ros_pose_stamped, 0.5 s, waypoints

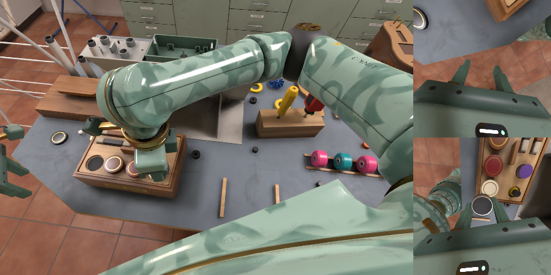R 320 19 173, 0 9 -100, 99 -16 -1, 43. L 421 339 108, -2 0 -100, -98 -18 2, 53. Base. Head -20 59. Camera 125 -23 571, 48 -18 -86, -34 -94 0
right_pose: {position: {x: 0.3196, y: 0.0190, z: 0.1733}, orientation: {x: -0.760, y: -0.648, z: -0.030, w: 0.035}}
right_gripper: {position: 0.0432}
left_pose: {position: {x: 0.4205, y: 0.3394, z: 0.1077}, orientation: {x: 0.768, y: -0.641, z: -0.006, w: 0.006}}
left_gripper: {position: 0.0530}
base: {forward: 0.0000, left: 0.0000, turn_left: 0.000}
head: {pan: -0.351, tilt: 1.029}

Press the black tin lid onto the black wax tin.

right_pose: {position: {x: 0.3202, y: 0.0394, z: 0.1753}, orientation: {x: -0.730, y: -0.682, z: -0.036, w: 0.034}}
right_gripper: {position: 0.0374}
left_pose: {position: {x: 0.4204, y: 0.3390, z: 0.1078}, orientation: {x: 0.768, y: -0.641, z: -0.006, w: 0.006}}
head: {pan: -0.349, tilt: 1.029}
